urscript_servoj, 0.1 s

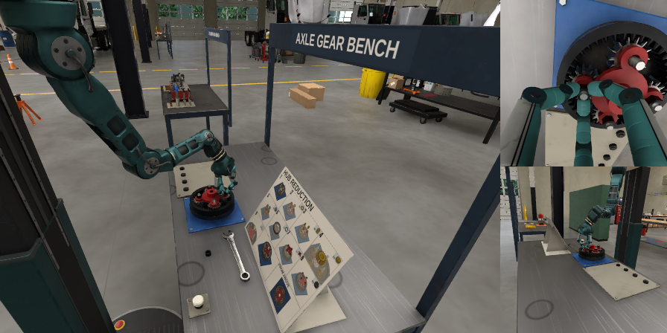R joints -39 18 77 -34 -73 -119, 459 231 88, 0 0 -100, -95 30 0, 12, tips 0 -14 152, 13 7 152, -13 7 152. Torso joints 842. Base. Camera 298 -666 708, 26 84 -49, 96 -28 2
servoj([-0.6806, 0.3088, 1.3365, -0.5938, -1.2716, -2.0824])
rq_move(233)
set_thumb([0.000, -0.014, 0.152])
set_index([0.013, 0.007, 0.152])
set_middle([-0.013, 0.007, 0.152])
set_torso([0.842])
set_base([0.000, 0.000, 0.0000])

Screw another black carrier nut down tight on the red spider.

servoj([-0.7040, 0.3605, 1.2534, -0.6759, -1.4220, -1.7998])
rq_move(230)
set_thumb([0.000, 0.009, 0.137])
set_index([-0.016, -0.009, 0.130])
set_middle([0.016, -0.010, 0.129])
set_base([0.000, 0.000, 0.0001])
